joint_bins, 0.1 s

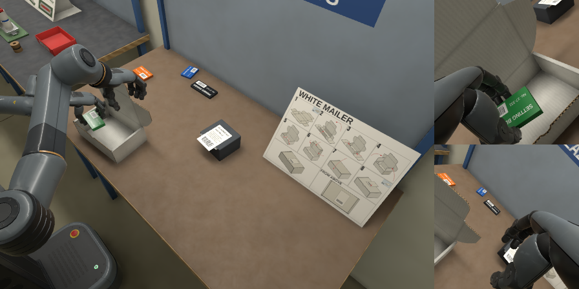R joints 34 82 -29 135 63 -70 47, 527 -211 1211, 0 0 -100, 97 25 0, 52, tips 17 13 123, 27 81 125, 6 81 124, -16 81 121. L joints 13 23 -52 117 -6 -84 55, 472 26 990, 0 0 -100, -100 8 0, 46, tips 16 -14 124, 26 -76 125, 6 -76 125, -15 -77 121. Torso joints 817. Base. Camera 284 -877 1811, 42 46 -78, 74 -68 0

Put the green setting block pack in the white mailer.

128 128 128 128 128 128 128 137 128 128 128 128 128 128 128 128 128 128 128 128 131 120 126 117 122 125 137 82 128 128 128 128 128 128 128 128 128 128 128 128 128 128 128 128
